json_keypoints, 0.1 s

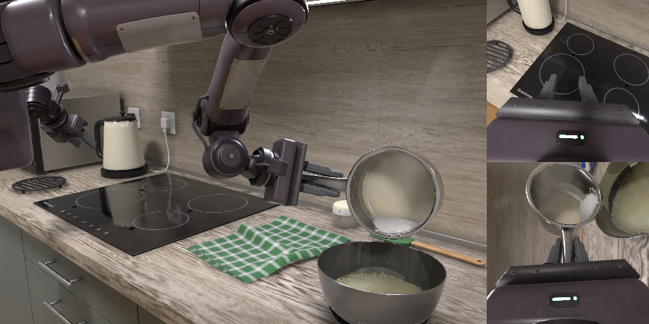R 568 -333 209, 82 -48 -30, -40 -12 -91, 23. L 472 456 207, 69 32 -65, 42 -91 0, 44. Camera -128 -831 446, 67 71 -22, 72 -69 -3
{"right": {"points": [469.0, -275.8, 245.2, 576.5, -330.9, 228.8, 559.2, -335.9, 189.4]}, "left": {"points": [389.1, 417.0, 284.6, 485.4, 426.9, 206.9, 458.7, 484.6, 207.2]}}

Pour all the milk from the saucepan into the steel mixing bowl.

{"right": {"points": [458.5, -279.7, 233.8, 563.6, -335.8, 216.0, 557.3, -338.0, 197.2]}, "left": {"points": [388.0, 417.0, 283.6, 484.6, 426.9, 206.2, 457.8, 484.6, 206.4]}}
